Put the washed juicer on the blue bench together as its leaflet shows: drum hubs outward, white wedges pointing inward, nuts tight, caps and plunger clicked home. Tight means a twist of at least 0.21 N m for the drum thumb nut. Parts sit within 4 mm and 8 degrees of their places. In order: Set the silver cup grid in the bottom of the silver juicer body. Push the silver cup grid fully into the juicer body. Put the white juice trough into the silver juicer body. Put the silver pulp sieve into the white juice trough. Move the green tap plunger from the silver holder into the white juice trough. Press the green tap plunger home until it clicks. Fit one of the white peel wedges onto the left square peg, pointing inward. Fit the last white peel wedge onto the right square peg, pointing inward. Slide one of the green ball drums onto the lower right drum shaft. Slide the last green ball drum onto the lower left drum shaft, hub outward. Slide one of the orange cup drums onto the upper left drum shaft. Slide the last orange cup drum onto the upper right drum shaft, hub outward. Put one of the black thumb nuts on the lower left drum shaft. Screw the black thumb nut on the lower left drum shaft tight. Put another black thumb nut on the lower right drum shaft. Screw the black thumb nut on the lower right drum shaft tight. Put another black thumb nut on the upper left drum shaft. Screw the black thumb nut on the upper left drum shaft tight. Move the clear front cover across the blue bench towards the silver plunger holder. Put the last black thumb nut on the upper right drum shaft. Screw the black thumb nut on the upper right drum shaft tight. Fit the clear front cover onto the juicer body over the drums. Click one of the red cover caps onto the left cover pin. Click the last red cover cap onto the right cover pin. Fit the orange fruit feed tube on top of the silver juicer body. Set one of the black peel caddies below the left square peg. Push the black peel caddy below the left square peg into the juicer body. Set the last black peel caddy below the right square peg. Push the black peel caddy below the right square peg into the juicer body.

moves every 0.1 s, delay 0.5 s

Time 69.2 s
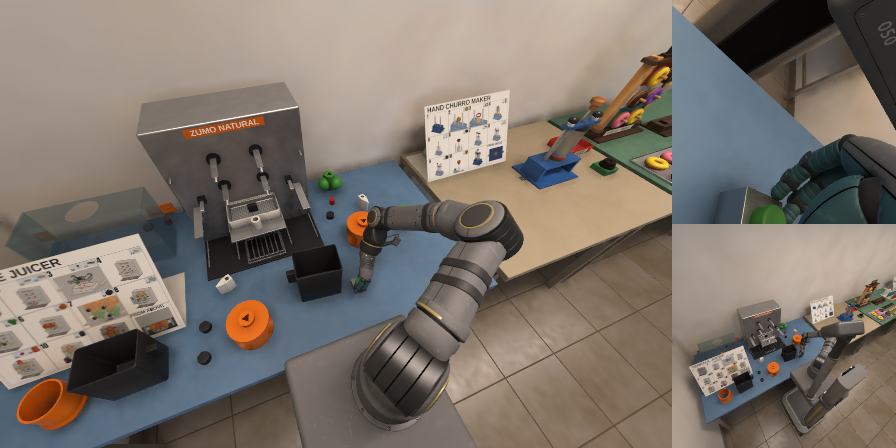C551 R518689344474597504484500401027t512518605i518564606m504552606e566593319

R500478500t502511498i499493499m500496499
R500477500t499503499i500499500m500494498
R500483500
Ri500498500
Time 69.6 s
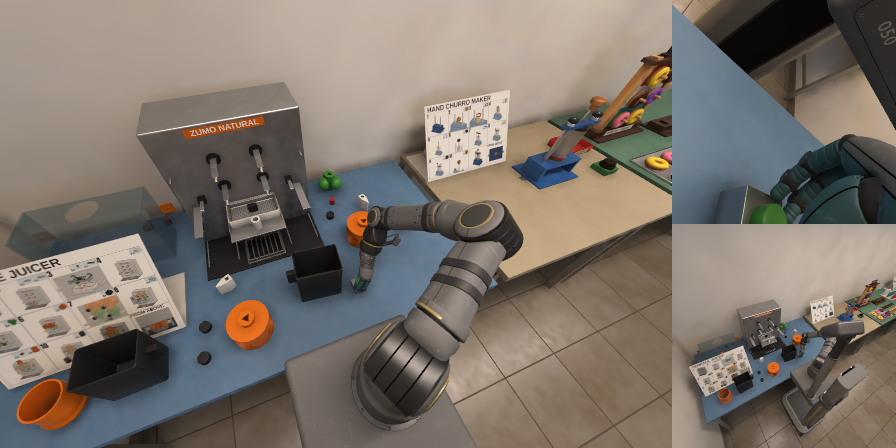C551 R518689344474597504484500401025t512520605i518562605m504552605e566593319

Rt499506499
hold
hold
hold
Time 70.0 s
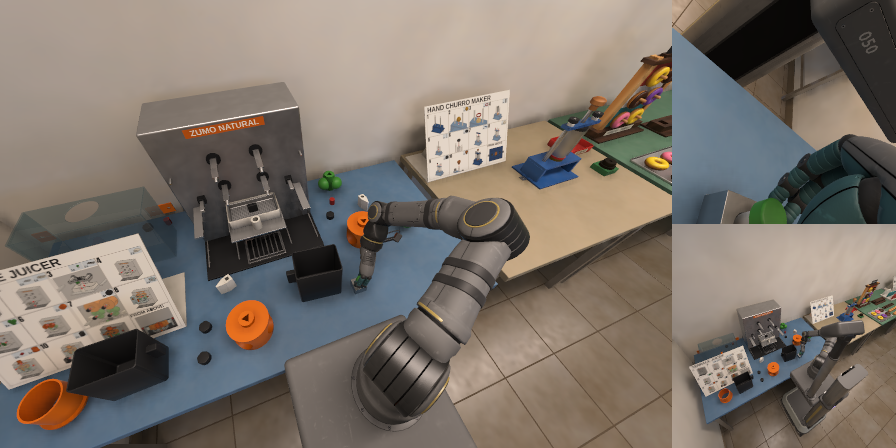C551 R518683344475597504484500401018t513525604i517558605m503553605e566589317

R502478503
R502456506
R496437511t498506499m500495499
R486430515499502501500t498507498i500498499m500494498
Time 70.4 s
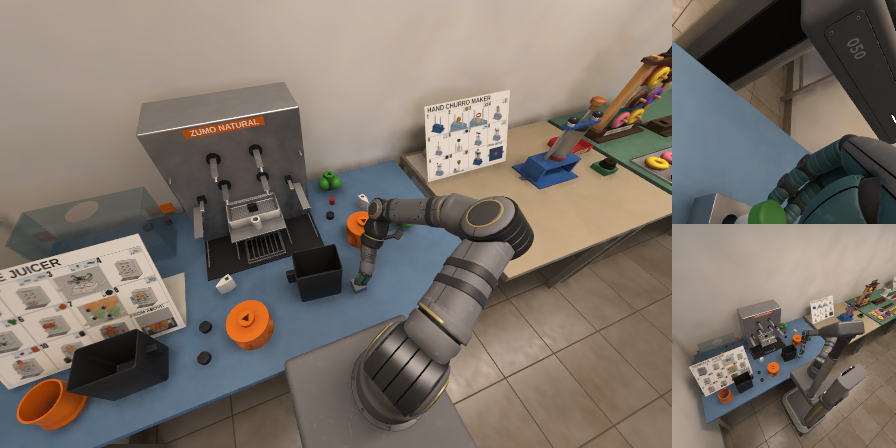C551 R518681344474597504484500401018t513524604i518557605m503552605e566588317

R471431519498510500500t498508498i500497499
R460436521497519500500t499509497i500497499m501493497
R451446521497528499500
R447455521497534499500i500497499
